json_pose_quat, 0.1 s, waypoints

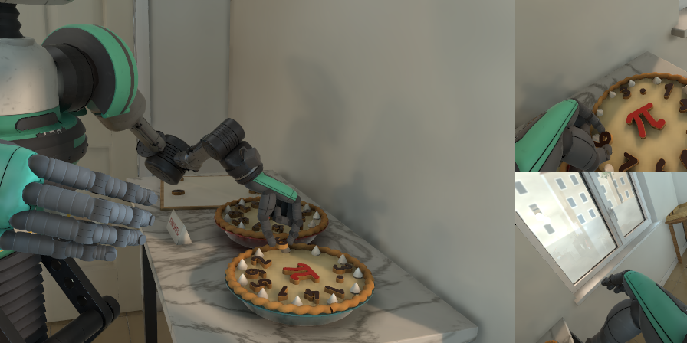R 421 -285 326, 35 85 -39, 93 -35 7, 96, tips 15 -12 123, 21 106 124, 4 106 125, -13 107 122, -28 104 102. L 422 247 81, 9 -11 -99, -75 -66 0, 10, tips 14 -30 124, 15 -65 125, 6 -44 63, -10 -42 56, -22 -41 52. Base. Camera 704 -654 473, -34 90 -27, 93 36 3
{"right": {"position": [0.421, -0.285, 0.326], "rotation": [0.289, -0.675, -0.489, -0.471], "gripper": 0.096, "thumb": [0.015, -0.012, 0.123], "index": [0.021, 0.106, 0.124], "middle": [0.004, 0.106, 0.125], "ring": [-0.013, 0.107, 0.122], "little": [-0.028, 0.104, 0.102]}, "left": {"position": [0.422, 0.247, 0.081], "rotation": [0.032, 0.908, -0.412, 0.067], "gripper": 0.010, "thumb": [0.014, -0.030, 0.124], "index": [0.015, -0.065, 0.125], "middle": [0.006, -0.044, 0.063], "ring": [-0.010, -0.042, 0.056], "little": [-0.022, -0.041, 0.052]}, "base": [0.000, 0.000, 0.000]}

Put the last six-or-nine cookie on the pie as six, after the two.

{"right": {"position": [0.420, -0.285, 0.326]}, "left": {"position": [0.423, 0.242, 0.075], "rotation": [0.032, 0.909, -0.412, 0.064], "gripper": 0.000, "thumb": [0.014, -0.036, 0.122], "index": [0.016, -0.059, 0.124], "middle": [0.006, -0.045, 0.063], "ring": [-0.011, -0.043, 0.056], "little": [-0.021, -0.040, 0.053]}, "base": [-0.001, 0.000, -0.001]}
